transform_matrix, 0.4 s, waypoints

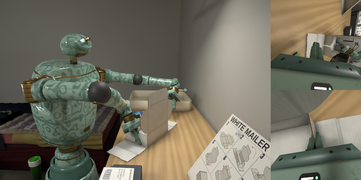R 491 8 22, 51 -14 -85, -26 -96 0, 2. L 603 404 99, 15 -72 -68, -34 -68 65, 0. Base. Camera 786 -781 502, -36 90 -23, 93 37 -1
right matrix: 0.816 -0.264 0.514 0.491 -0.226 -0.965 -0.137 0.008 0.531 -0.004 -0.847 0.022; gripper: 0.002
left matrix: 0.930 -0.336 0.147 0.603 -0.134 -0.684 -0.717 0.404 0.341 0.647 -0.682 0.099; gripper: 0.000
base: 0.000 0.000 0.000

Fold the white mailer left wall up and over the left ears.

right matrix: 0.790 -0.259 0.556 0.490 -0.315 -0.949 0.005 0.005 0.527 -0.179 -0.831 0.022; gripper: 0.000
left matrix: 0.925 -0.355 0.134 0.609 -0.166 -0.697 -0.697 0.399 0.341 0.623 -0.704 0.096
